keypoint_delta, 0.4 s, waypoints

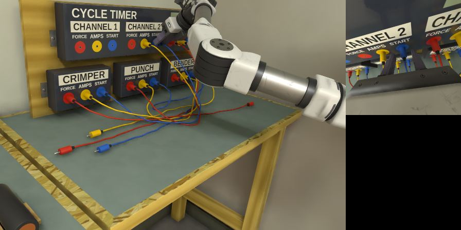R -28 148 1086, -58 65 50, 67 2 74, 42. Base. Camera 378, 4 38 93, 100 -9 0

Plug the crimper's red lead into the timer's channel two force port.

R561476470512501524523500512 B500500500
